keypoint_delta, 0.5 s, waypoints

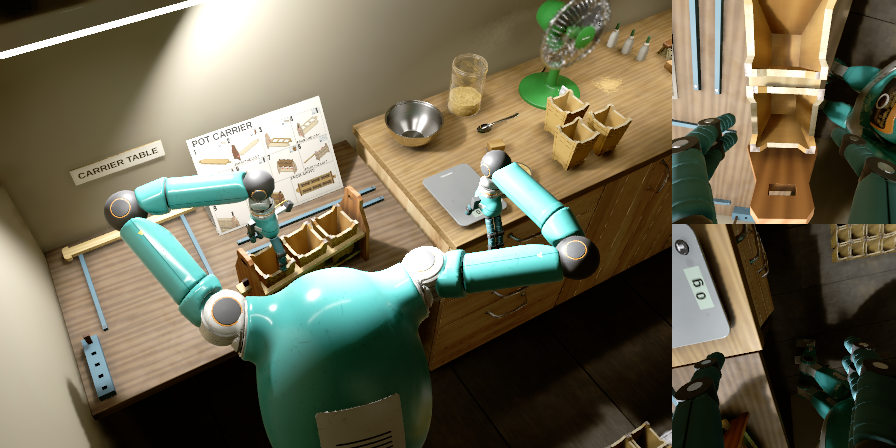R 361 1286 1098, 1 100 -1, 34 -1 -94, 126, tips 0 -76 146, 12 74 147, -12 74 147. L -196 1244 1003, 0 100 -1, 60 -1 -80, 106, tips 0 62 145, 12 -61 146, -12 -60 146. Base. Camera 1443, -2 75 66, 100 2 0

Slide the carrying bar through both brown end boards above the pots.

R500500500t500500500i500500500m500499500 L503493512477500508520501487t500486500i500513500m500512500 B500500500
